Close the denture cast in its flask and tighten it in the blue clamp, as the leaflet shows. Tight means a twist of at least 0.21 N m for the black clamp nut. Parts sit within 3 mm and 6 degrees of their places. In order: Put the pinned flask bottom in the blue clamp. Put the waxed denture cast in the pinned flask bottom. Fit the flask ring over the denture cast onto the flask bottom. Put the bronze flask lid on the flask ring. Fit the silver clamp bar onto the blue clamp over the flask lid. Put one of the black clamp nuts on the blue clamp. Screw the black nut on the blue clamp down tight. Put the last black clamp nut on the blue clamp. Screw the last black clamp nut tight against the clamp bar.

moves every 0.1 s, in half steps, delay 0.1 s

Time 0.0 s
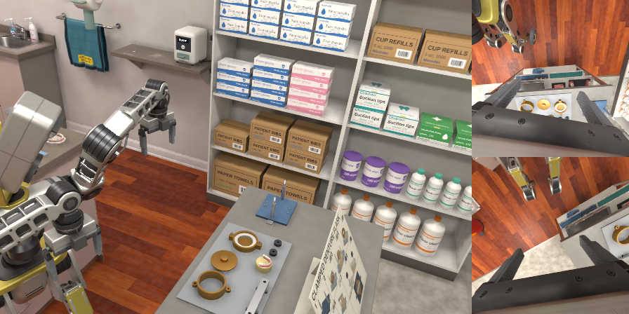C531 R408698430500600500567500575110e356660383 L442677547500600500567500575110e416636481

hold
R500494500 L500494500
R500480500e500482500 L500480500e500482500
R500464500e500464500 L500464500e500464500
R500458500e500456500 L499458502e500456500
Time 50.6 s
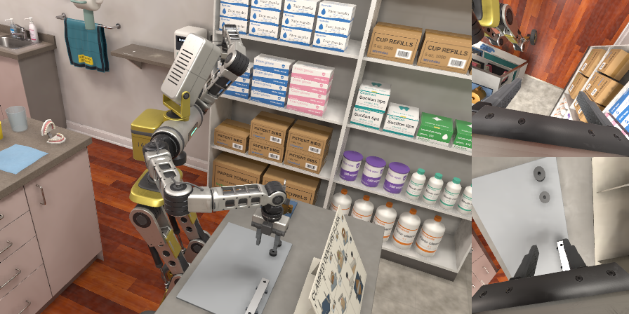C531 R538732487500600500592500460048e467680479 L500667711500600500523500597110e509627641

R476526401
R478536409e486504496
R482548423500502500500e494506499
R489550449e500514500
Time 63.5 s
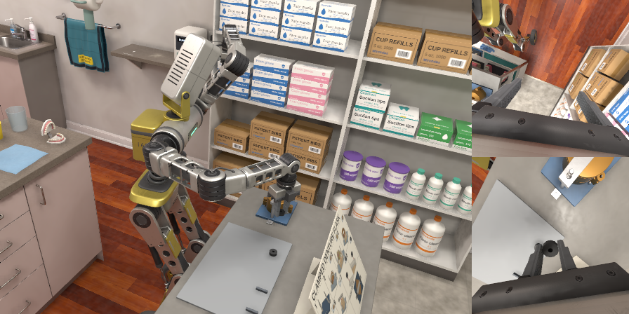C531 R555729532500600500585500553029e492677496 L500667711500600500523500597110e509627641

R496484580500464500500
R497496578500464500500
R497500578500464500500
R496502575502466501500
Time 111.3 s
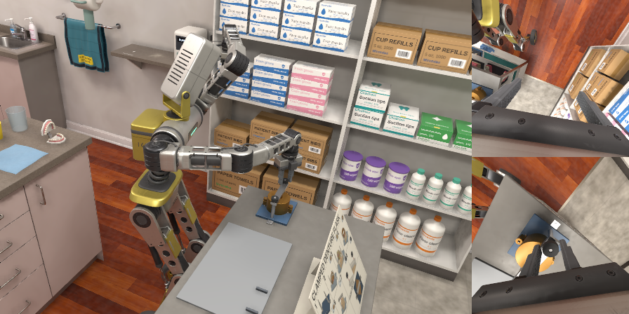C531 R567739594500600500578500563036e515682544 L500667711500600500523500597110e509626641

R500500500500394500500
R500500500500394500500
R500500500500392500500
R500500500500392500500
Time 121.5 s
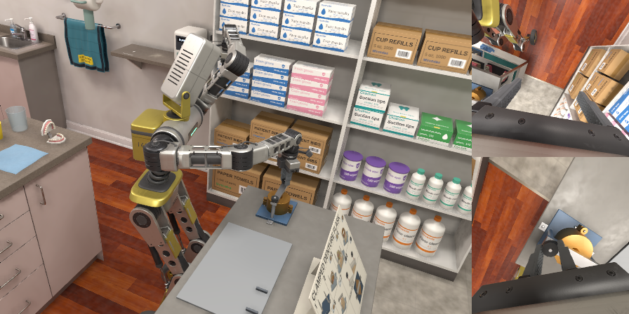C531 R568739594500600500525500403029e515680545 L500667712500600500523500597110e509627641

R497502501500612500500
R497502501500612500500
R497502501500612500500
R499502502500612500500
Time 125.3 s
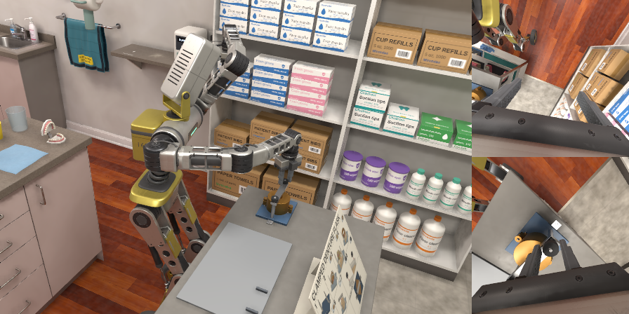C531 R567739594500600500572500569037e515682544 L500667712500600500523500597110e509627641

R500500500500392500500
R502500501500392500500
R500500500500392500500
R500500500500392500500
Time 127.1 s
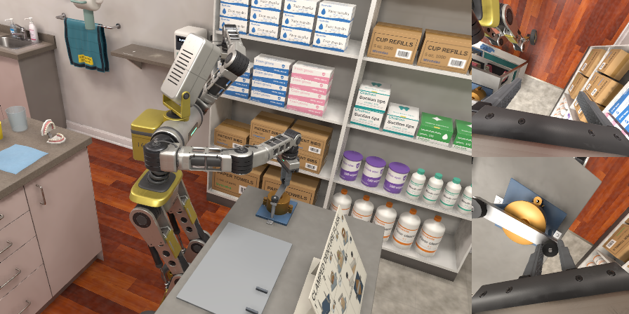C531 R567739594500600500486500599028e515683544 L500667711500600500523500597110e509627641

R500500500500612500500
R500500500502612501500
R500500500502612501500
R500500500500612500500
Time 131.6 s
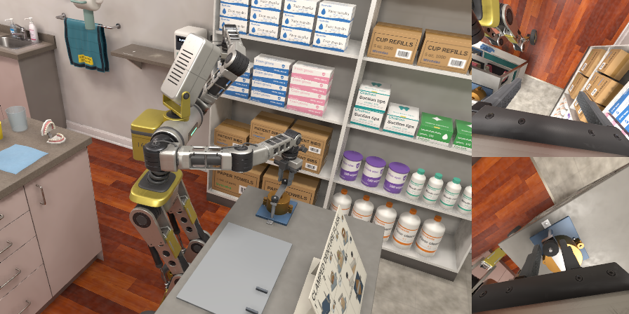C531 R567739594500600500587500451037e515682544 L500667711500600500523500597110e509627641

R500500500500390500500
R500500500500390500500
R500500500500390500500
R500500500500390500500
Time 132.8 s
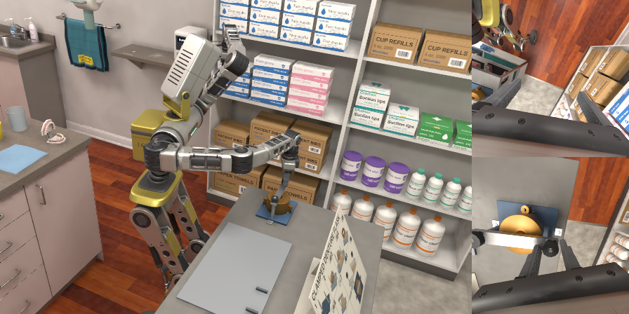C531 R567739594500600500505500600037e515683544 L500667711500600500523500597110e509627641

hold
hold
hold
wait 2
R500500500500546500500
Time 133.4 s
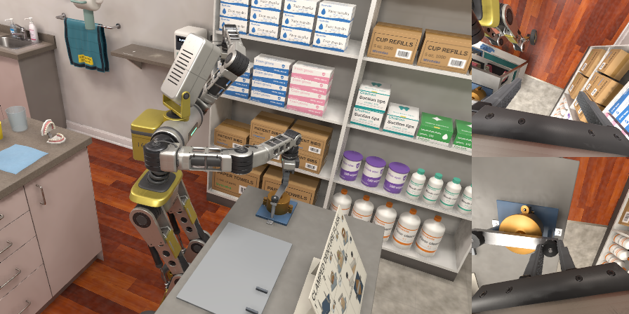C531 R567739594500600500505500600027e515683544 L500667711500600500523500597110e509627641

R500500500500592500500
R500500500500608500500
R500500500500608500500
R500500500500610500500
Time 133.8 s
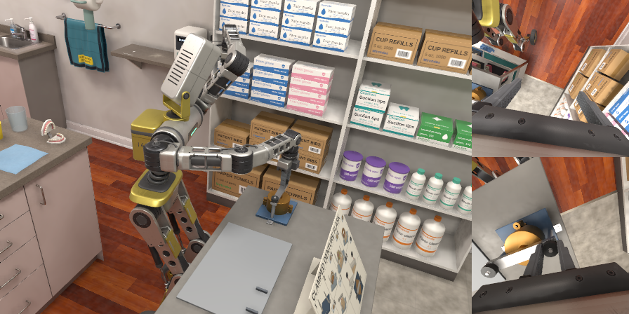C531 R567739594500600500571500570027e515683544 L500667711500600500523500597110e509627641

R500500500500610500500
R500500500500610500500
R500500500500610500500
R498500499500610500500
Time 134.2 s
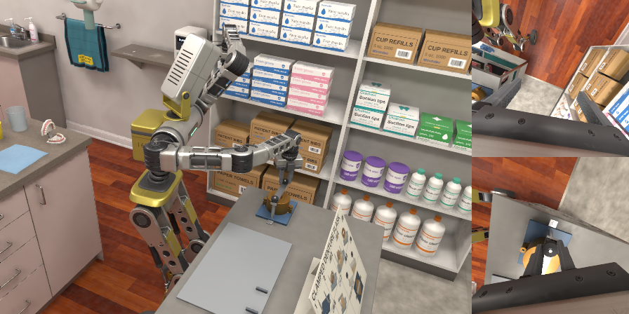C531 R568739594500600500600500506027e515682544 L500667711500600500523500597110e509627641

R498500499500610500500
R498500499500610500500e500492500
R498500499500610500500
R498500499500610500500
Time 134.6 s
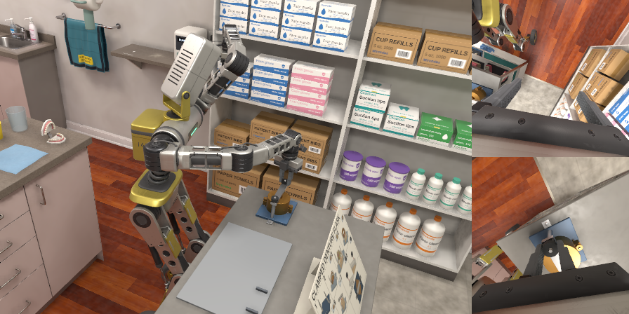C531 R568739594500600500573500431027e515682544 L500667712500600500523500597110e509626641

R498500499500610500500
R498500499500610500500
R498502499500610500500
R497502501500610500500
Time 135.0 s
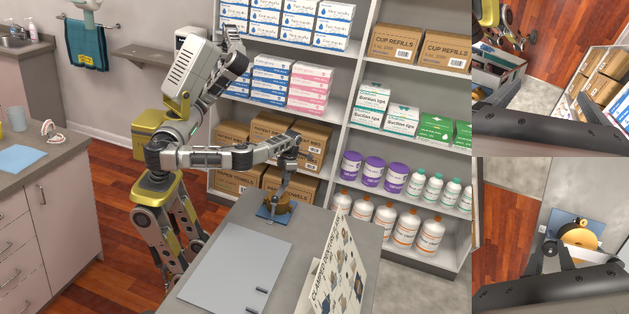C531 R568739594500600500489500401027e515681545 L500667712500600500523500597110e509626641

R497502501500610500500
R497502501500610500500
R497502501500610500500
R499502502500610500500
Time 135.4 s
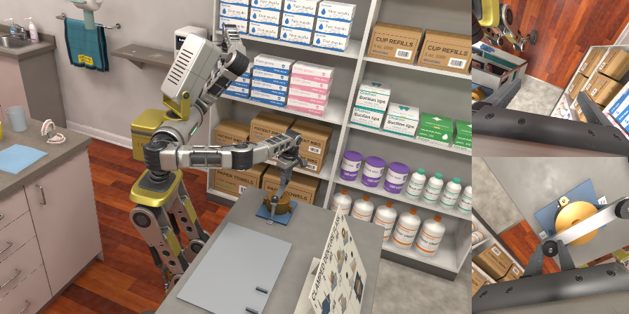C531 R568739593500600500420500440027e515680545 L500667711500600500523500597110e509626641

R499502502500610500500
R499502502500610500500
R499502502500606500500
R499502502500586500500
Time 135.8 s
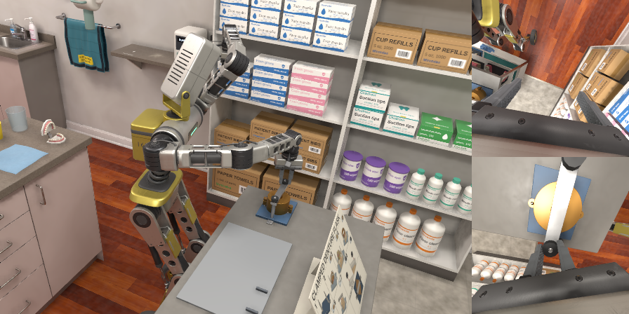C531 R568739593500600500401500517027e515679545 L500667711500600500523500597110e509626641

R499502502500564500500
R499502502500538500500
hold
hold
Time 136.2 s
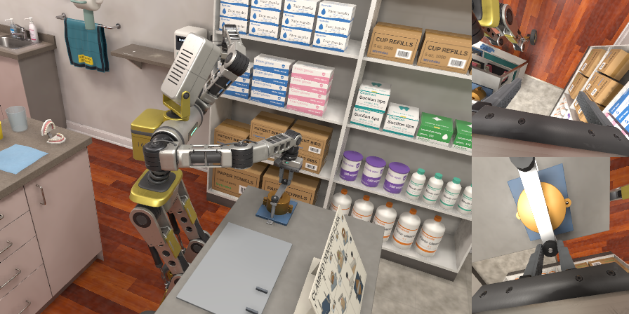C531 R567739593500600500410500544027e515679545 L500667711500600500523500597110e509626641

R499500502500502500513
hold
hold
R501500498
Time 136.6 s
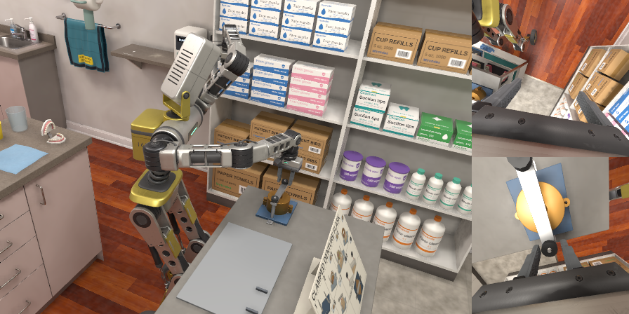C531 R567740594500600500411500545040e515679545 L500667712500600500523500597110e509626641

R501496498
R501476498
R500450500
R493430500e494456499
R483420501
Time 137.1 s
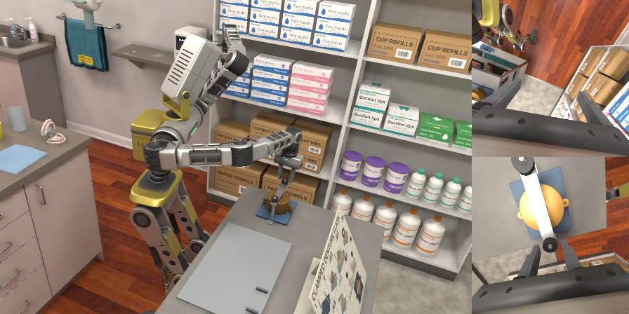C531 R567732594500600500411500545040e514673545 L500667711500600500523500597110e509626641

R470420503
R459428505
R460444504
R470460503
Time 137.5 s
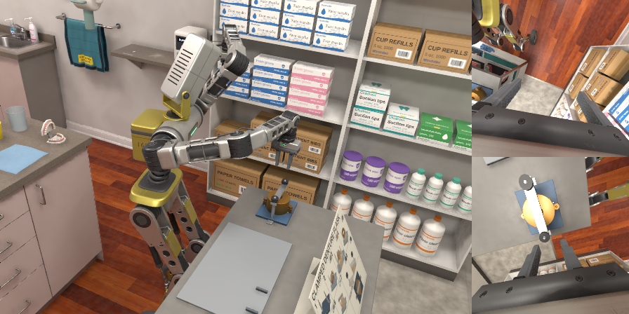C531 R561718594500600500411500545040e512665542 L500667711500600500523500597110e509626641

R486478501
hold
hold
hold
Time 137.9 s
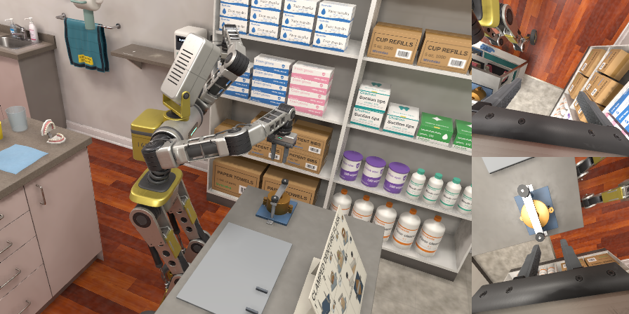C531 R557712594500600500411500545040e511662540 L500667711500600500523500597110e509626641

hold
hold
hold
hold
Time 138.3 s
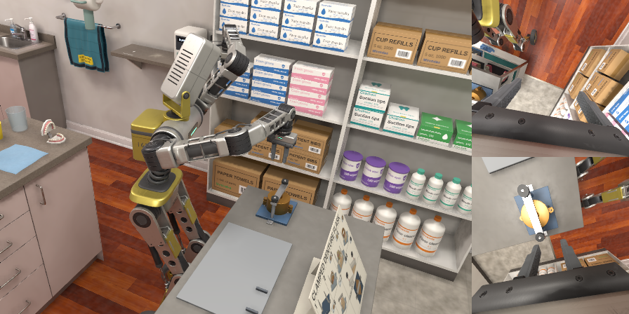C531 R558712595500600500411500545040e511662540 L500667711500600500523500597110e509626641

hold
hold
hold
hold
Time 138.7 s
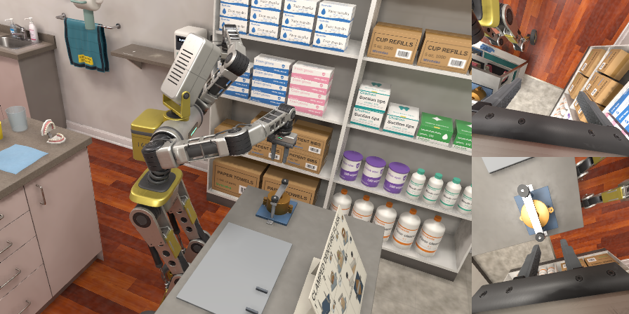C531 R558712595500600500411500545040e511662540 L500667711500600500523500597110e509626641

done
